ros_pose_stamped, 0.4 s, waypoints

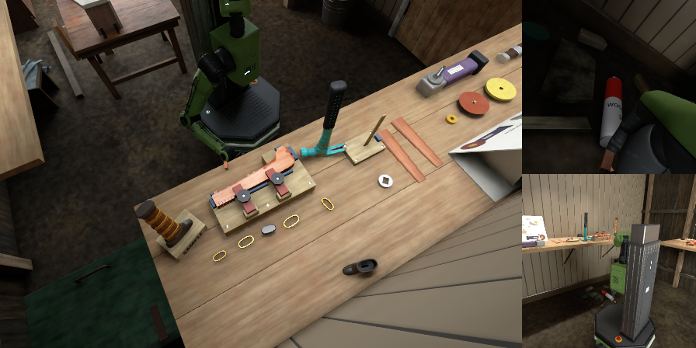R 379 -347 159, -2 -4 -100, 89 -46 0, 7, tips 15 32 124, 15 63 125, 6 45 63, -10 42 56. Base. Camera 943 -649 1623, -33 28 -90, 66 75 -1
pose: {position: {x: 0.3794, y: -0.3473, z: 0.1591}, orientation: {x: 0.855, y: 0.518, z: -0.020, w: 0.013}}
gripper: {position: 0.0068}
thumb: {thumb_x: 0.0148, thumb_y: 0.0321, thumb_z: 0.1240}
index: {index_x: 0.0152, index_y: 0.0632, index_z: 0.1251}
middle: {middle_x: 0.0062, middle_y: 0.0446, middle_z: 0.0632}
ring: {ring_x: -0.0100, ring_y: 0.0423, ring_z: 0.0562}
base: {forward: 0.0000, left: 0.0000, turn_left: 0.000}

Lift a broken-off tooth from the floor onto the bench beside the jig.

pose: {position: {x: 0.3791, y: -0.3476, z: 0.2620}, orientation: {x: 0.855, y: 0.518, z: -0.019, w: 0.012}}
gripper: {position: 0.0000}
thumb: {thumb_x: 0.0162, thumb_y: 0.0421, thumb_z: 0.1214}
index: {index_x: 0.0167, index_y: 0.0539, index_z: 0.1226}
middle: {middle_x: 0.0062, middle_y: 0.0446, middle_z: 0.0631}
ring: {ring_x: -0.0099, ring_y: 0.0423, ring_z: 0.0561}
